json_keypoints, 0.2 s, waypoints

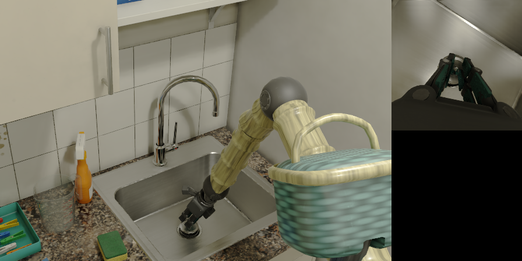R 849 -343 53, 43 12 -90, 24 -97 -1, 19. Camera -195 451 1313, 66 -50 -56, -58 -81 5
{"arm": {"points": [797.3, -357.1, 160.6, 844.2, -324.3, 53.3, 853.8, -362.2, 53.0]}}

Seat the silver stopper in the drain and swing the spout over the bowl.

{"arm": {"points": [796.1, -357.0, 143.0, 845.4, -333.7, 35.6, 850.2, -353.1, 35.5]}}
